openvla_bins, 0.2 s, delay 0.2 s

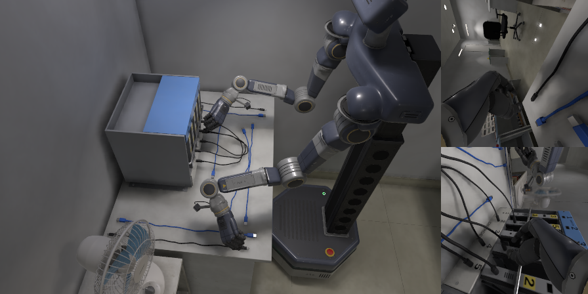R -64 -91 1495, -73 44 53, -5 73 -68, 9, tips 15 30 124, 15 64 125, 7 44 74, -10 40 66, -21 39 60. L 78 349 1234, 69 54 48, 13 -75 65, 9, tips 15 -29 124, 15 -64 125, 6 -43 74, -10 -40 66, -22 -39 59. Base. Camera 1234, -2 -64 -77

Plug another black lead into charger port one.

128 128 128 128 128 128 22 128 128 128 128 128 128 128 128 128 128 128 128 128 128 128 128 136 137 128 128 128 26 128 128 128 128 128 128 128 128 128 128 128 128 128 128 128 128 128 128
